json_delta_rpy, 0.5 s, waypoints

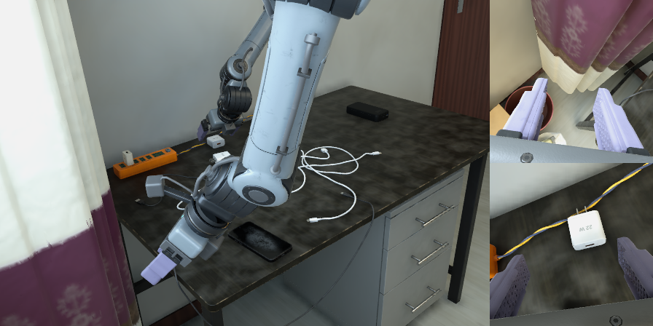R 438 -284 817, 49 -50 -71, -77 -64 -8, 94. L 316 441 906, 67 -4 -74, -6 -100 0, 50. Base. Camera 19 992 1380, 23 -86 -45, -97 -22 -7

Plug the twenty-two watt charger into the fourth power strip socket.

{"right": {"position": {"x": -5.4, "y": -22.7, "z": -1.9}, "rotation": {"roll": -3.6, "pitch": 3.1, "yaw": 2.2}}, "left": {"position": {"x": -0.2, "y": 0.5, "z": 0.4}, "rotation": {"roll": 0.1, "pitch": 0.0, "yaw": 0.0}}, "base": {"forward": -0.1, "left": -0.2, "turn_left": 0.0}}
